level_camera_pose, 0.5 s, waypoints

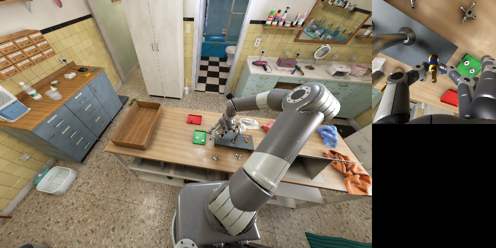R 291 794 567, 0 100 0, -96 0 -26, 19, tips 0 -23 175, 30 113 166, 0 19 178, -30 113 166. Base. Camera 926, 0 77 64, 100 0 0
R573698392500600500404500474019t500500500i500500500m500500500r500500500 B500500500

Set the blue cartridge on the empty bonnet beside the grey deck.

R575693410500600500404500473004t500515494i500485509m500477490r500485508
